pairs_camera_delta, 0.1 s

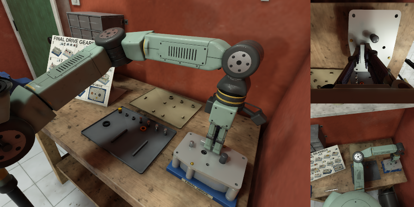R 171 116 455, -4 85 53, -57 42 -71, 12. Base. Camera 432, 4 -84 -54

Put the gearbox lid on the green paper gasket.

rotation rx=+0.4 ry=-0.2 rz=-0.6 grip=+15 | base forward=+0 left=+0 turn_left=+0.0
